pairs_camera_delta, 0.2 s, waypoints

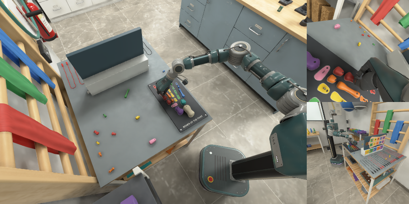R 65 -53 1000, 2 49 87, -85 46 -24, 0, tips 15 39 125, 17 50 125, 7 43 71, -10 40 64, -21 39 58. Base. Camera 1692, -2 -48 -88

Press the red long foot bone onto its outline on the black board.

position x=+2 y=+8 z=+13 rotation rx=+0.0 ry=+0.2 rz=-0.1 thumb thumb_x=+1 thumb_y=+8 thumb_z=-3 index index_x=+1 index_y=-7 index_z=-2 middle middle_x=+0 middle_y=+0 middle_z=-2 ring ring_x=+0 ring_y=+0 ring_z=-2 little little_x=+0 little_y=+0 little_z=-2
